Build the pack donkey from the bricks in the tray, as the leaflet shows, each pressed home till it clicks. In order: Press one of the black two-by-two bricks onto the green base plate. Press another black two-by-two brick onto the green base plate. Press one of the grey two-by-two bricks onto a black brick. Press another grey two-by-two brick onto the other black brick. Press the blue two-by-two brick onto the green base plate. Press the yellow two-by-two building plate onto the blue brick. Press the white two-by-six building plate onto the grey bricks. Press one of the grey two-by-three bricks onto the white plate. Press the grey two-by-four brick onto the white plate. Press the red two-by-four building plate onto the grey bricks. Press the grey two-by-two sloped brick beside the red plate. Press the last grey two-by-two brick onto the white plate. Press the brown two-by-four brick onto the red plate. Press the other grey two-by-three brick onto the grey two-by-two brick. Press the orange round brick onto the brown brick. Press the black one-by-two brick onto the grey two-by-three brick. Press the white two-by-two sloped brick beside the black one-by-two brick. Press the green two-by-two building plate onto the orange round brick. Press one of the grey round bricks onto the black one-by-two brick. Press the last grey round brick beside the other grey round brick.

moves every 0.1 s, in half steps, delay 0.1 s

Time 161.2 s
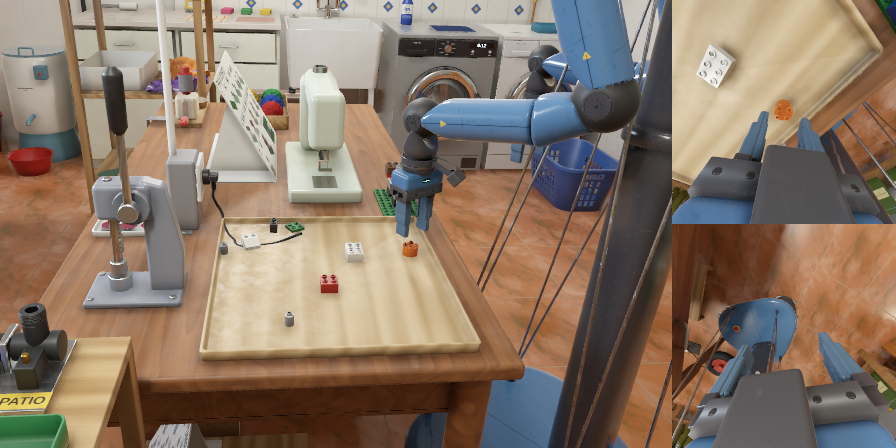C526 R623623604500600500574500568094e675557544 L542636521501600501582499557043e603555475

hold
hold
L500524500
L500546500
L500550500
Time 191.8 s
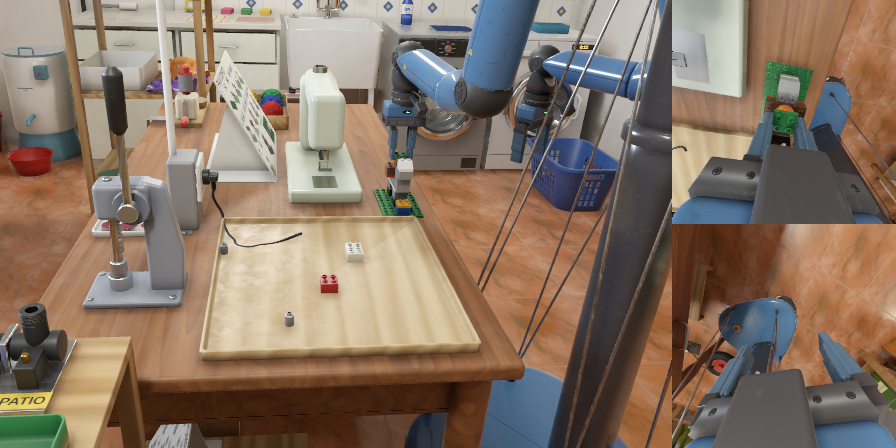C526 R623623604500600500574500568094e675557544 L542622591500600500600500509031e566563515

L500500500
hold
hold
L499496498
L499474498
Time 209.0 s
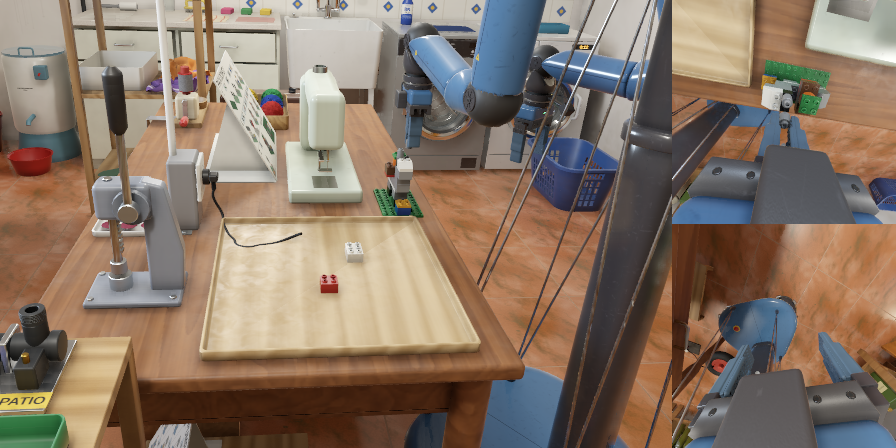C526 R623623604500600500574500568094e675557544 L548611583500600500492500600014e569564507

L497518499
L497514499
L498510501
L500506500
hold
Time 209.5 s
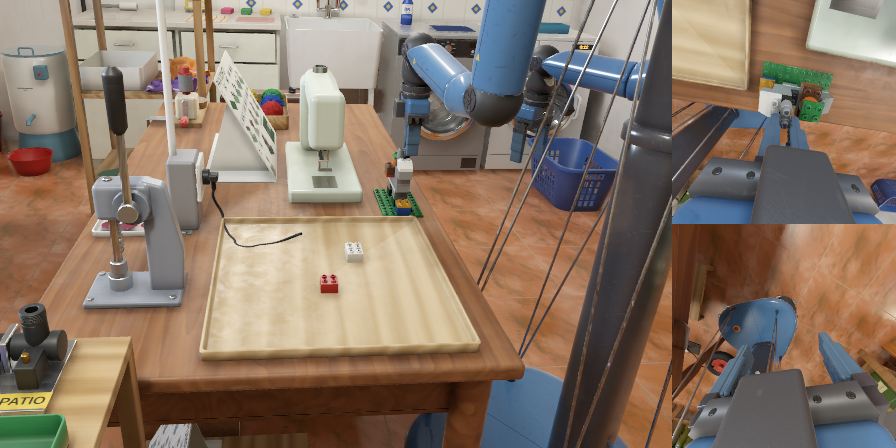C526 R623623604500600500574500568094e675557544 L547616583500600500492500600014e569564507

hold
L499502498
L499498498
L500500500
L502504499
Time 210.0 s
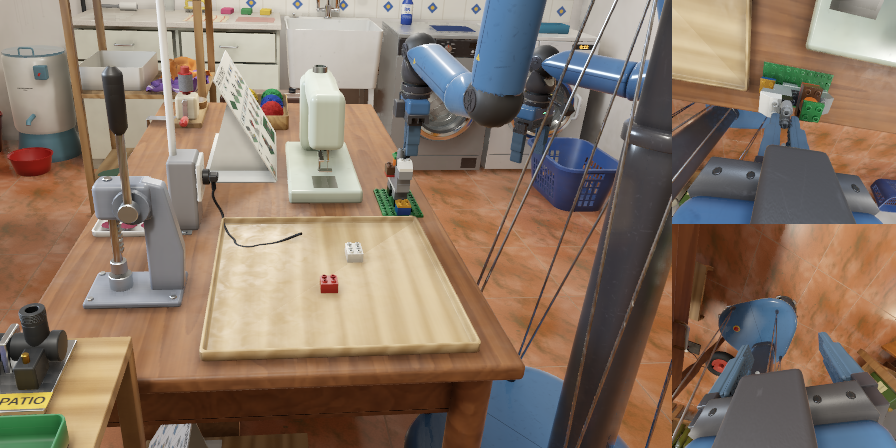C526 R623623604500600500574500568094e675557544 L547616583500600500492500600014e569564506

L502508499
L500508500
L500508500
L500506500
hold
hold
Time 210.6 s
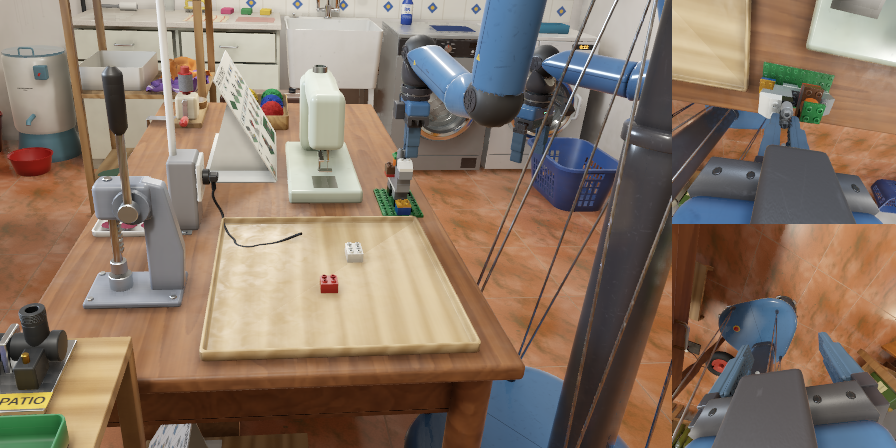C526 R623623604500600500574500568094e675557544 L547617583500600500492500600014e569564506

L500504500
L500500500501500497510
hold
L500500500500500500500
hold
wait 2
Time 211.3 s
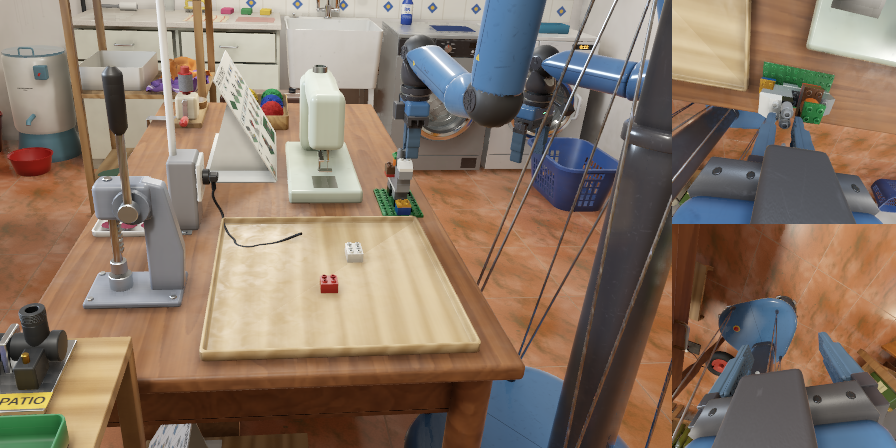C526 R623623604500600500574500568094e675557544 L547617583500600500492500600024e569564506

L500496500
L500478500
L501458494500500500535
L509444474
L517440447
L525450420
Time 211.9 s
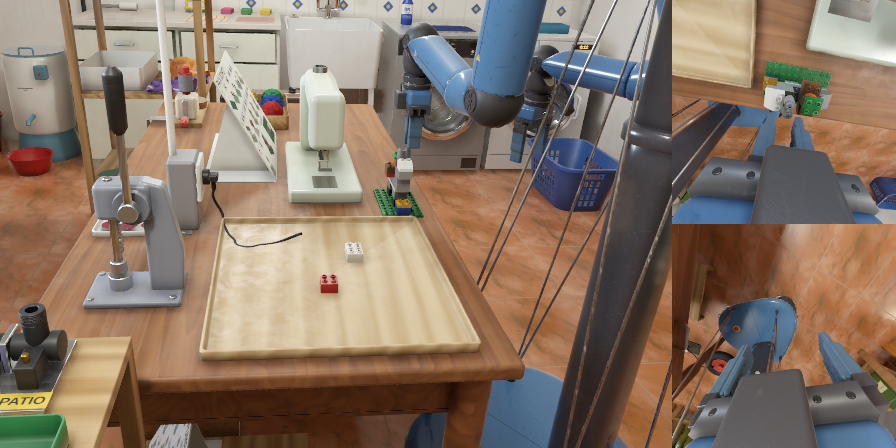C526 R623623604500600500574500568094e675557544 L548609581500600500492500600024e570564505

L530466399
L533474390
L535476391
L531478401
L526478414
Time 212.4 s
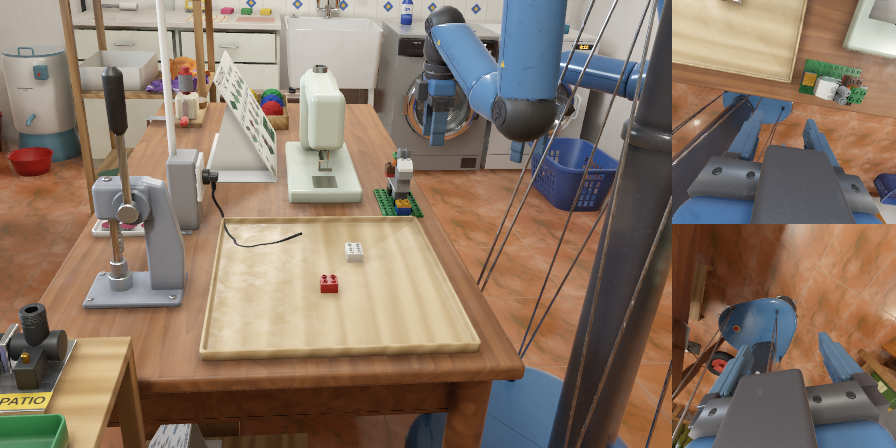C526 R623623604500600500574500568094e675557544 L555599555500600501492499600059e577562481

L520484438
L514492461
L506498481
hold
hold
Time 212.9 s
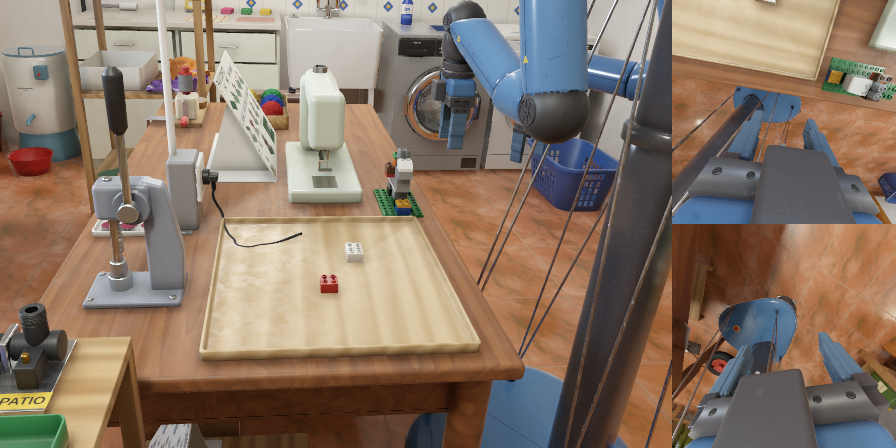C526 R623623604500600500574500568094e675557544 L560595540500600500492500600059e581558465

hold
hold
hold
hold
hold
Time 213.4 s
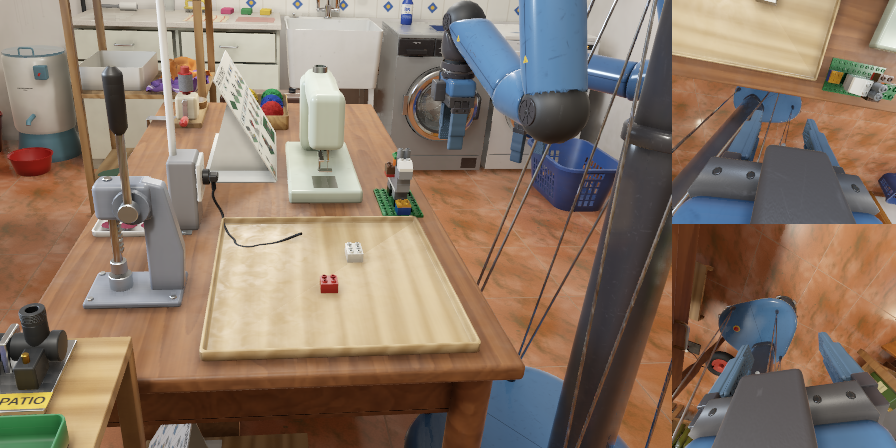C526 R623623604500600500574500568094e675557544 L560595540500600500492500600059e581558466

L500500500
hold
hold
hold
hold
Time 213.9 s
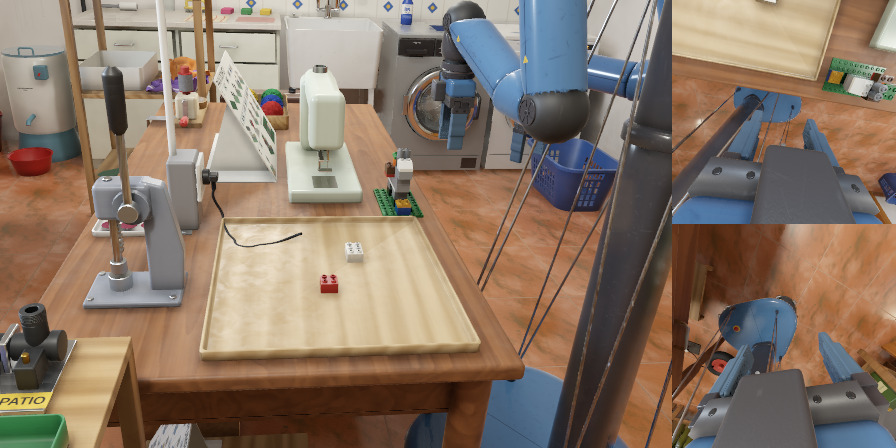C526 R623623604500600500574500568094e675557544 L560595540500600500492500600059e581558466

done
